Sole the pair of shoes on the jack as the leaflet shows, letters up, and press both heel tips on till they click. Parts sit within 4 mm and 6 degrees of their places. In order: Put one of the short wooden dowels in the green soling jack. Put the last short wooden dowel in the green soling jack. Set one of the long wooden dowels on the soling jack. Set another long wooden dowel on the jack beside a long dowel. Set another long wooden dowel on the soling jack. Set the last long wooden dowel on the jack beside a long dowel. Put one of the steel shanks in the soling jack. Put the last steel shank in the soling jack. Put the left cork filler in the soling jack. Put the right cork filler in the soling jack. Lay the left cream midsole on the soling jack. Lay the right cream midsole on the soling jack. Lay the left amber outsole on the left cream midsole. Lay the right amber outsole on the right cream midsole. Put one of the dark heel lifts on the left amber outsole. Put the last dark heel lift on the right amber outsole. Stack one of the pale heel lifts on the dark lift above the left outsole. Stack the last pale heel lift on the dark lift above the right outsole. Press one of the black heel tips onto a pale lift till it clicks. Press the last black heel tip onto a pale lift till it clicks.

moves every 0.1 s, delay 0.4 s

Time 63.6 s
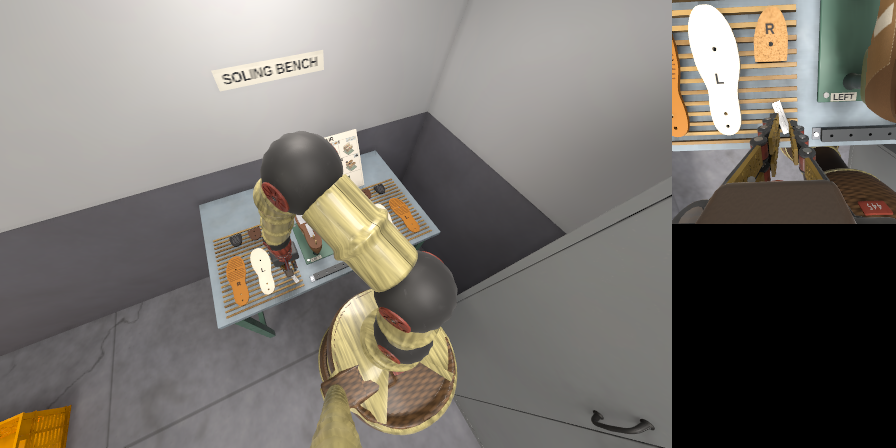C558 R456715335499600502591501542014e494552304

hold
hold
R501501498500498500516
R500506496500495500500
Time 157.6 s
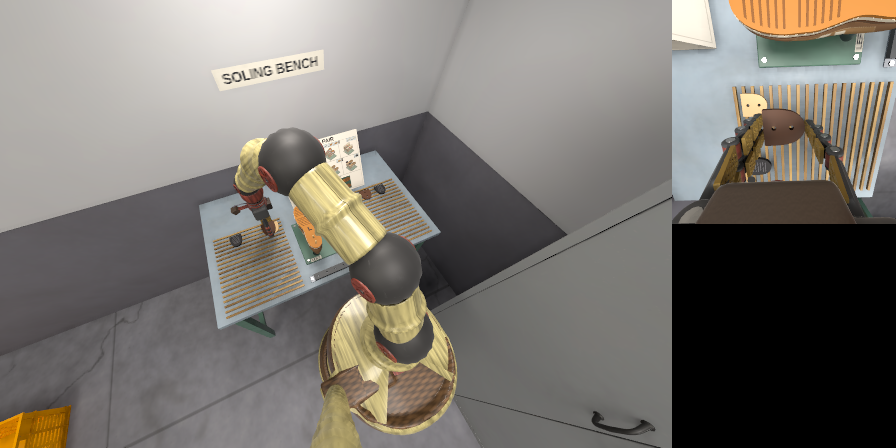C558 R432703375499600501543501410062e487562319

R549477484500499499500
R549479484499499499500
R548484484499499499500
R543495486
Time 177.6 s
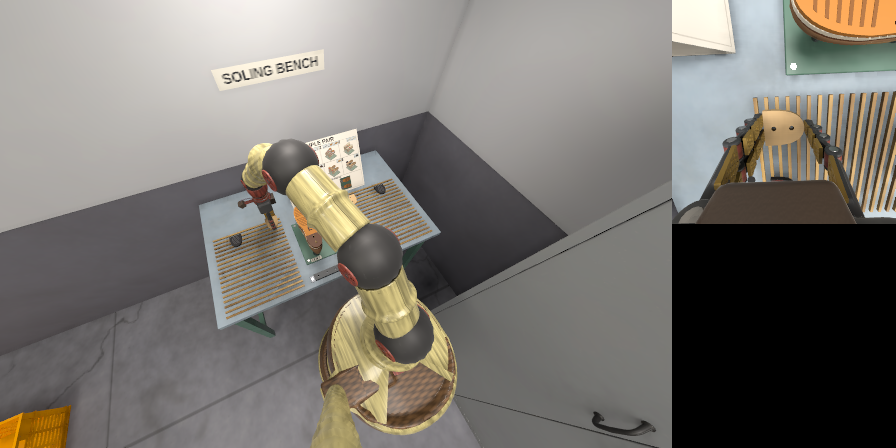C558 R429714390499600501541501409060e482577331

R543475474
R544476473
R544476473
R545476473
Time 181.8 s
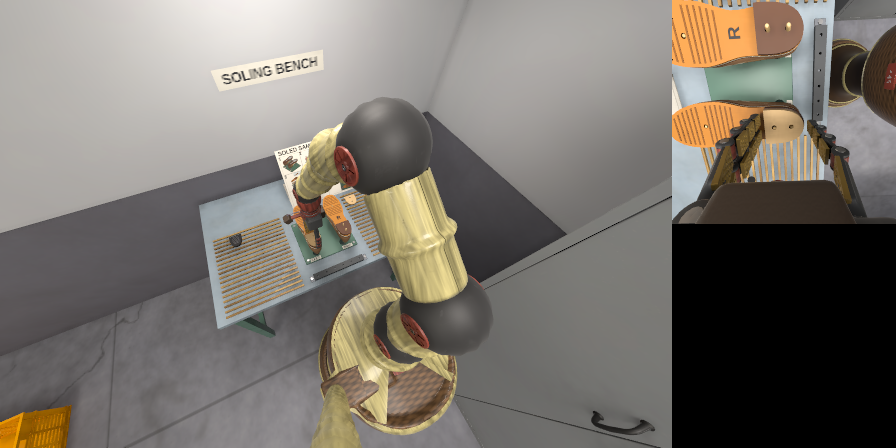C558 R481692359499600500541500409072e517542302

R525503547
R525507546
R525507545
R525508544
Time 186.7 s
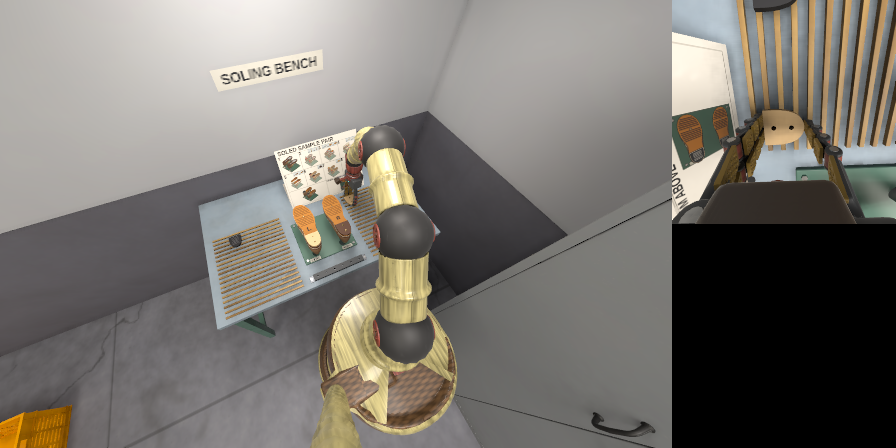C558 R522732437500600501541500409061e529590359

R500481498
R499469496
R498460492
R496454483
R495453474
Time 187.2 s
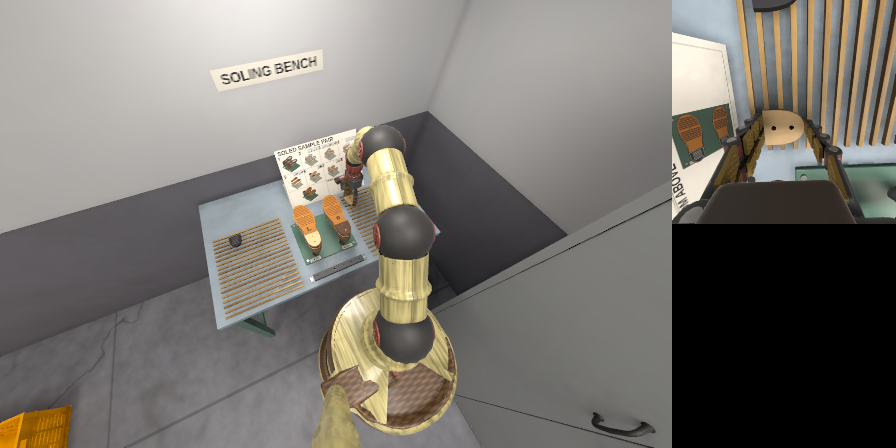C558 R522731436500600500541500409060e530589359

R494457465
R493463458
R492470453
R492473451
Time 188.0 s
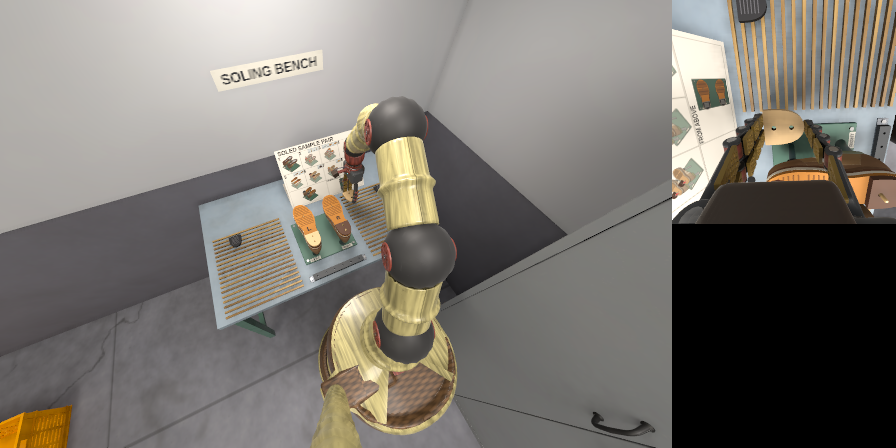C558 R519701417500600502541502409060e529561338

R492479449
R492483450
R493494455
R495506464
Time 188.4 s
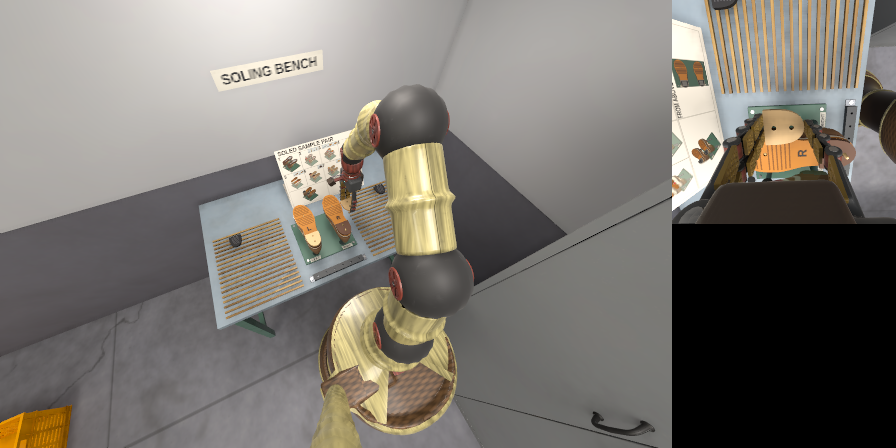C558 R516691397500600502541502409060e529549322

R497514478
R499514491
R501508497
R501502498
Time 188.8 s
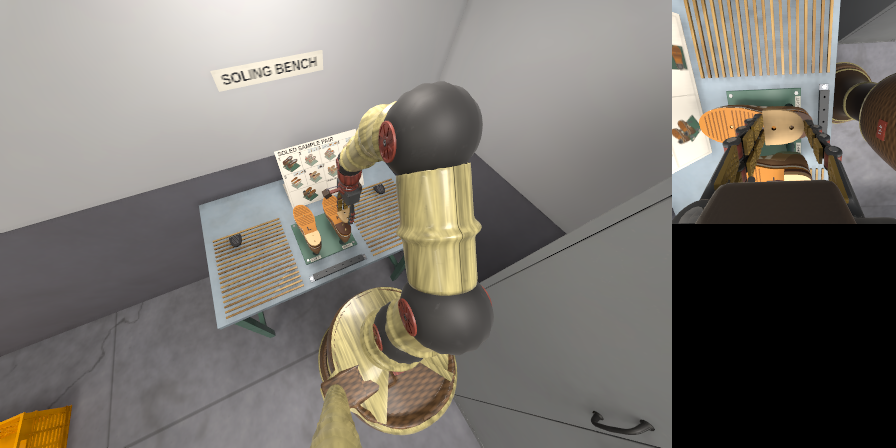C558 R512685378500600502541502409060e529540306

hold
R501498498
hold
hold
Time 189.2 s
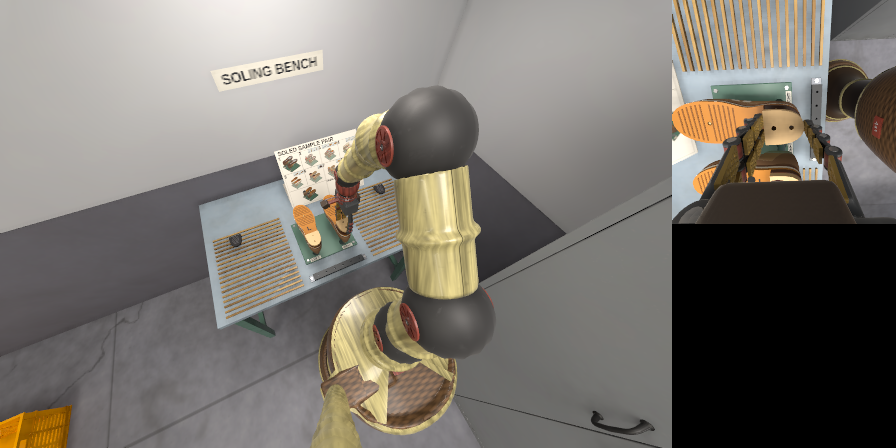C558 R511691372500600500541500409060e529542306

hold
hold
hold
R502499500
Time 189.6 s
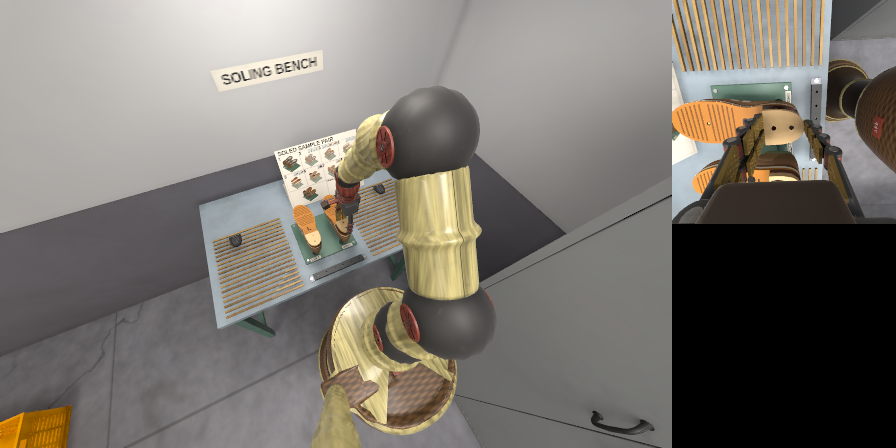C558 R511690372500600501541501409060e529541306

hold
hold
hold
R500501499
R499503500
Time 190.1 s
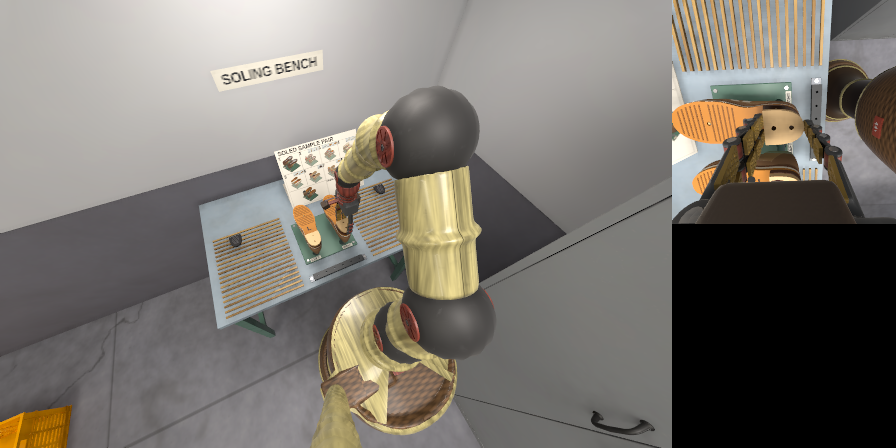C558 R511690372500600501542500409060e529541306

R499505500
R500505500
R501506499
R501505499
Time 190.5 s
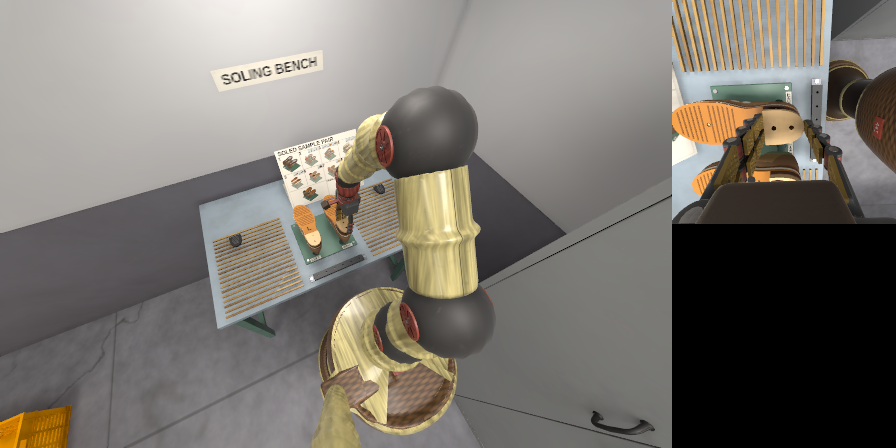C558 R511691372500600500541500409060e529542306

hold
R501500499
hold
hold
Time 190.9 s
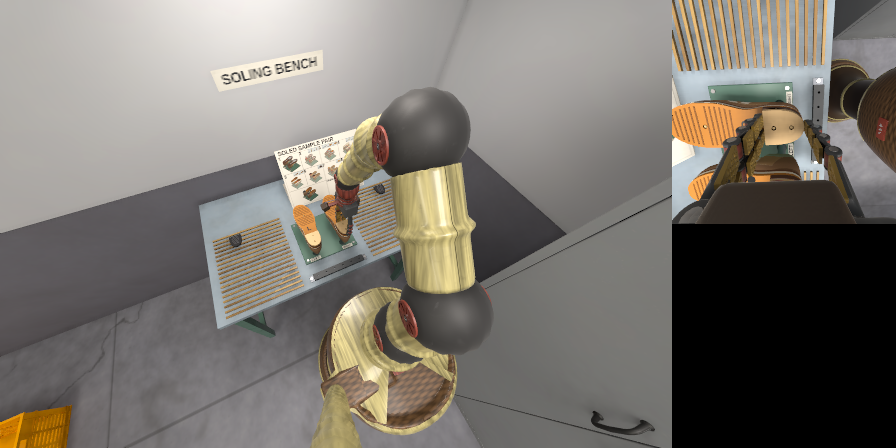C558 R511694372500600500541500409060e528543308

R501499499500500500511
hold
hold
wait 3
R500495499
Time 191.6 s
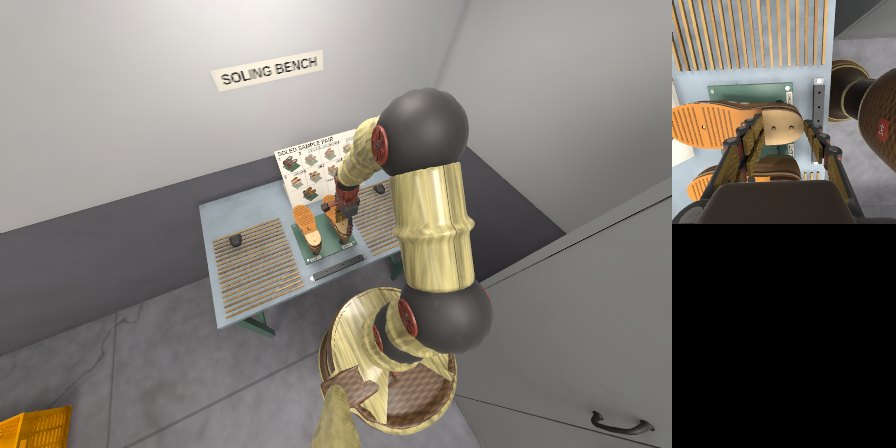C558 R511695372500600501541500409061e528543309

R500487499
R495479500
R487472500
R473475500
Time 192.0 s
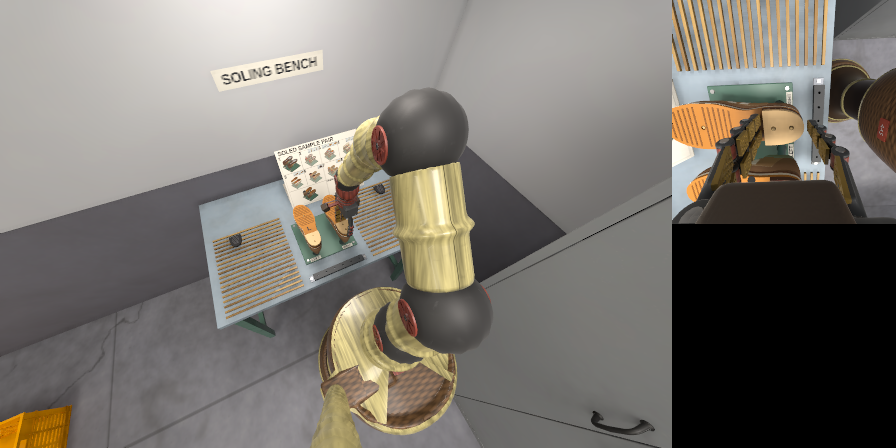C558 R511695372500600500541500409072e528543309

R459485500
R450497501
R447506501
R447510501
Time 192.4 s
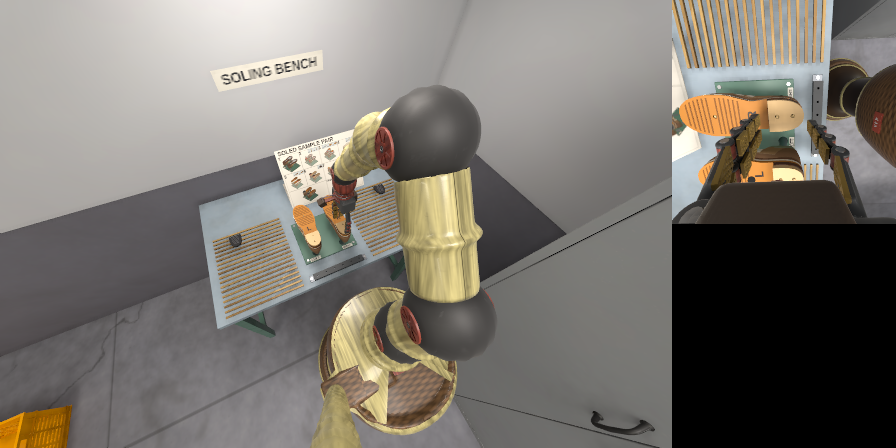C558 R507686372500600501541501409072e528540304

R448512500
R448512500500500501500
R448512500
R448511501
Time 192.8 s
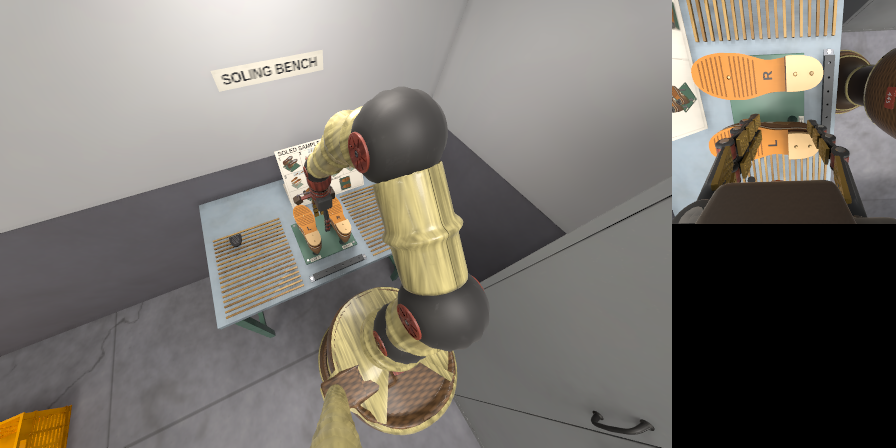C558 R486686373501600501541500409071e520542306

R448512501
R448512501
R448512500
R448512501
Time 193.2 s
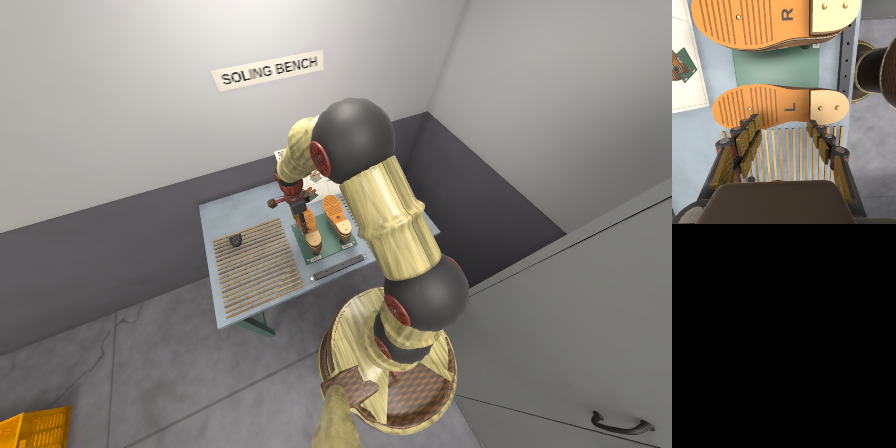C558 R464691373501600500541500409072e508547311

R448512501
R448512501
R449512501501500501500
R448511501
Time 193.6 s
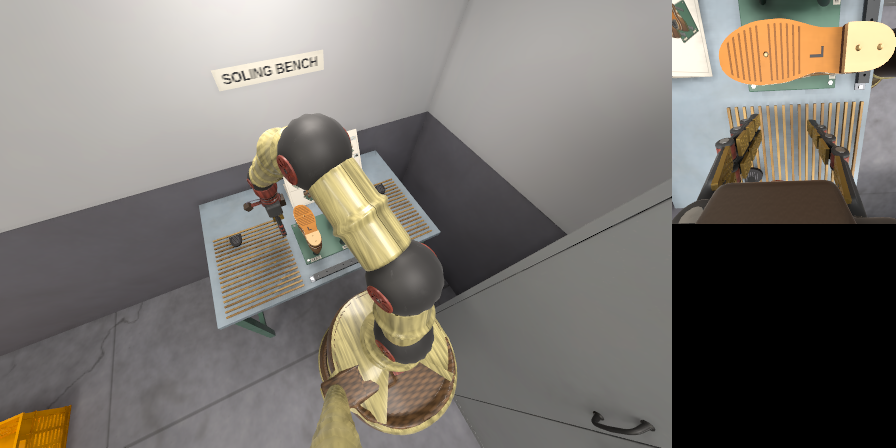C558 R442696373501600500541499409072e495555315

R448512501
R448513501
R450516501
R453520501
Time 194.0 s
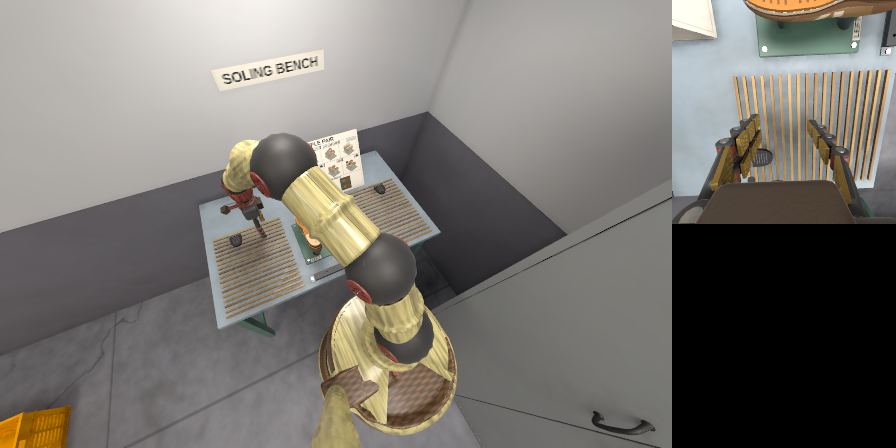C558 R420702374501600500541500409072e482565318

R457528501
R466534500
R478537501
R489532501
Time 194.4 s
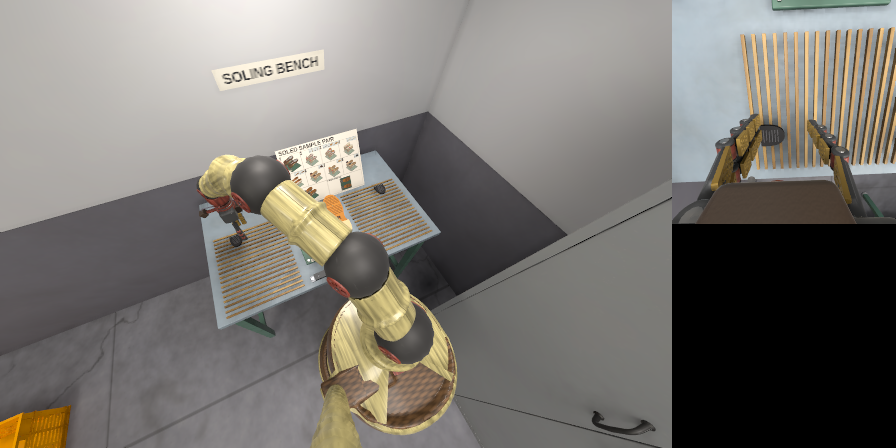C558 R399708374501600500541500409072e469578320

R497523500
R501513500
hold
R501500500
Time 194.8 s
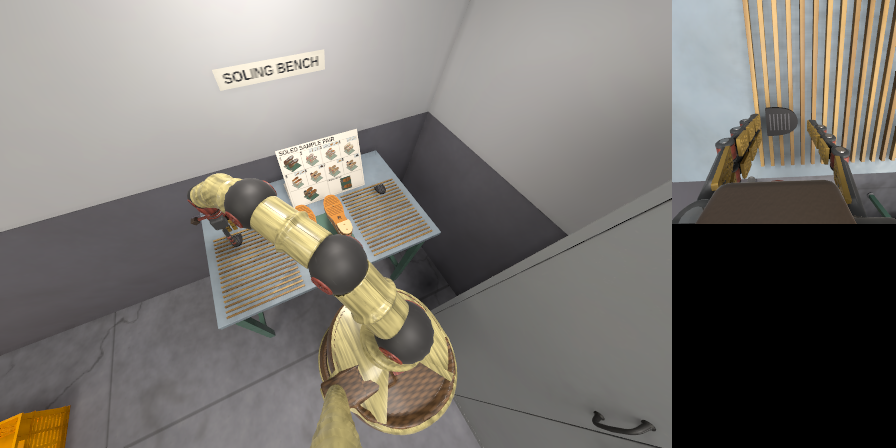C558 R386723375502600500541500409072e459595322

hold
hold
hold
R502498499
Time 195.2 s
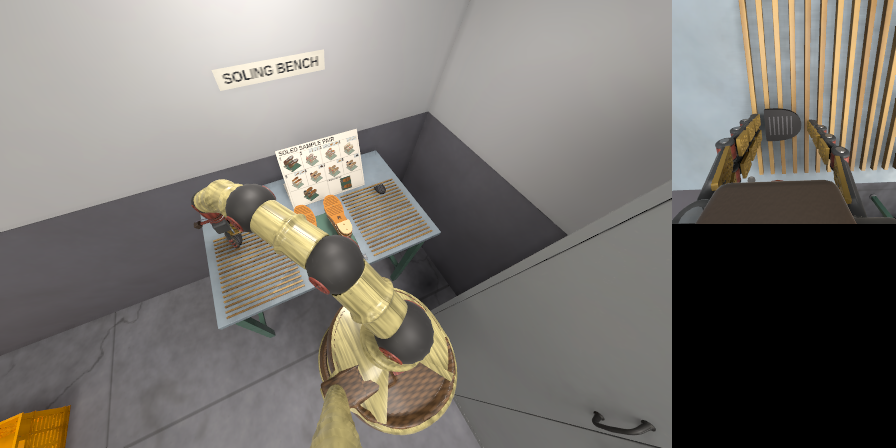C558 R385728375501600501541500409072e457600323

hold
R502500499
R501503500
R501506500
R501506500500500501500
R501503499
R501500499
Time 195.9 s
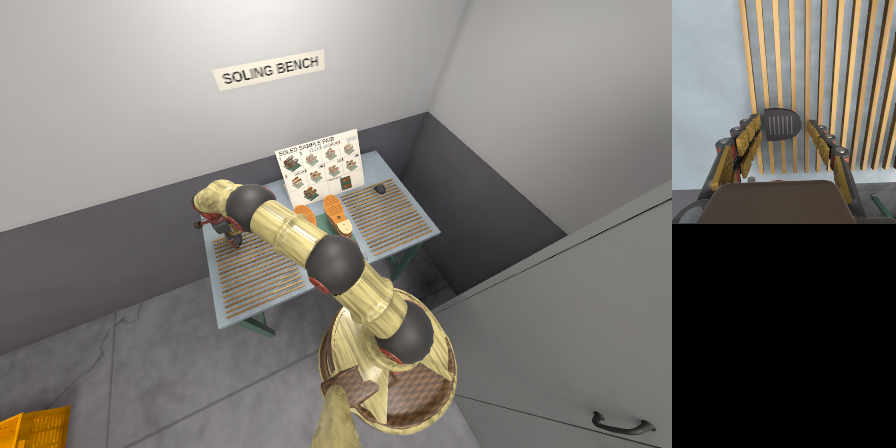C558 R385728375500600501541501409072e457601323

hold
hold
hold
hold
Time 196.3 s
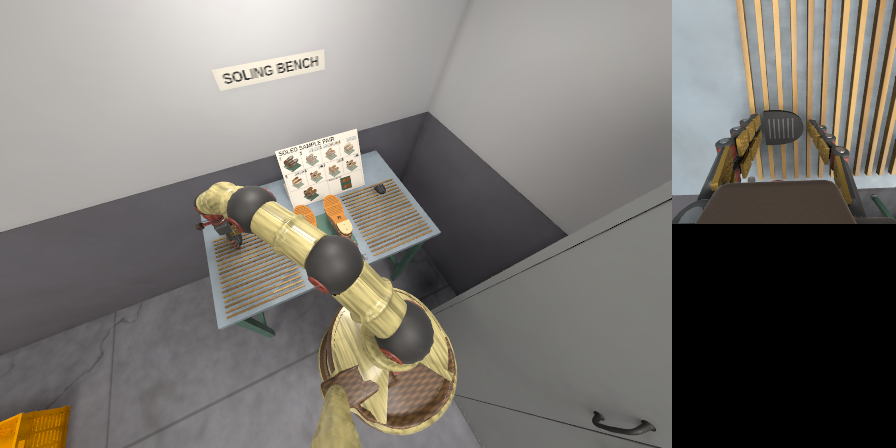C558 R385731375500600501541501409072e457603324

R502497500
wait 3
R501498499500500500478
hold
hold
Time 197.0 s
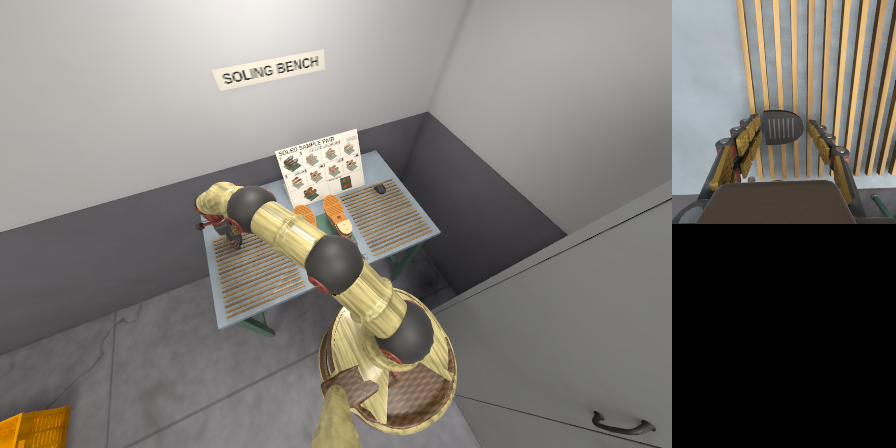C558 R385731375500600501541501409072e457603324

hold
hold
hold
hold
hold
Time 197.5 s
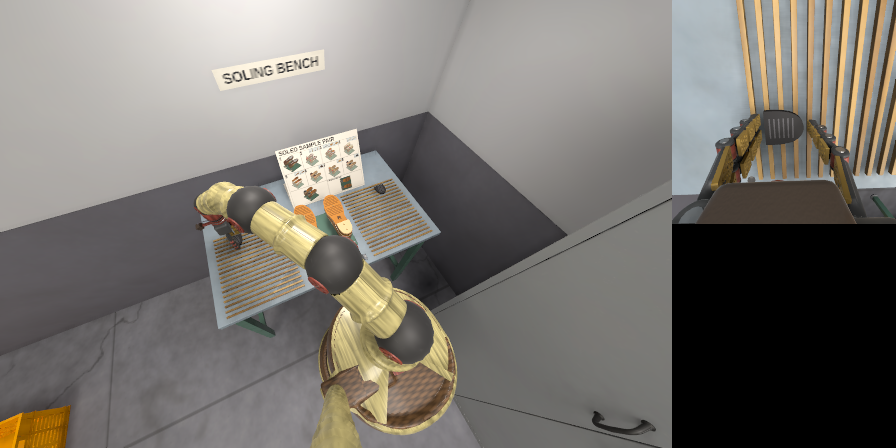C558 R385731375500600501541501409071e457603324

hold
R502498499500500500492
R502496499
R502490499
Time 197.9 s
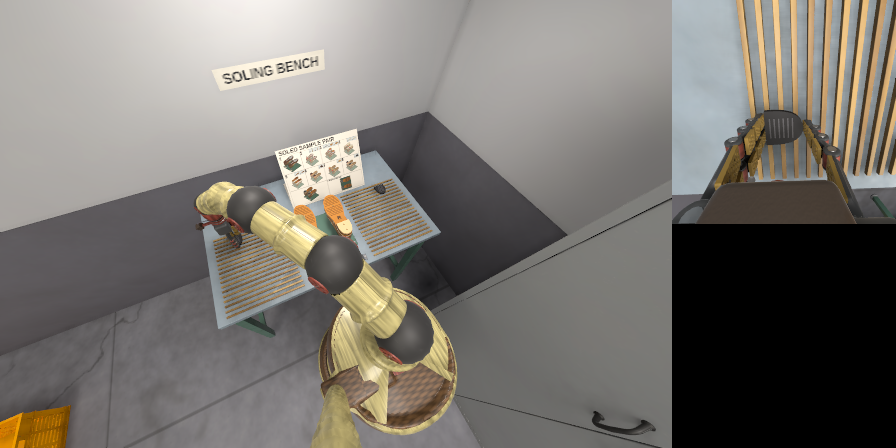C558 R385731375500600501541501409057e457603324

R502481500
R508469499
R517461497
R529459494
